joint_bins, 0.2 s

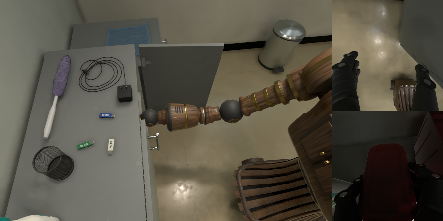R joints 38 5 50 6 -39 87, 833 -287 88, 76 -1 -65, -2 -100 0, 90, tips 0 -56 145, 23 53 146, 0 51 146, -23 44 147. L joints 53 9 50 5 -103 84, 709 327 161, 0 0 -100, 0 -100 0, 126, tips 0 76 145, 23 -74 147, 0 -74 147, -23 -74 147. Torso joints 477. Camera 621 136 1006, -4 -51 -86, -100 9 0

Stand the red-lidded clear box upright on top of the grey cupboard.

109 135 175 151 98 107 152 128 128 128 128 128 128 128 128 128 128 128 128 128 128 128 128 128 128 255 128 128 128 128 128 128 128 128 128 128 128 128 128
